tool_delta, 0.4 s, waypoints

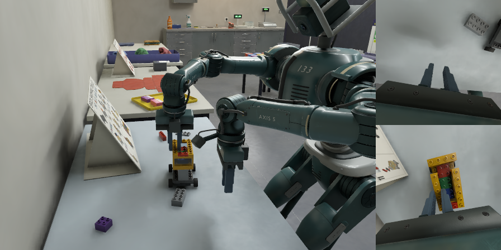R -41 404 868, -1 99 17, 100 0 5, 14. L 103 429 685, -1 100 -1, -6 1 100, 24. Base. Camera 533, 0 36 93, 100 0 0

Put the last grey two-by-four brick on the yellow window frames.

R500500500498500501515 L500500500500500500500 B500500500
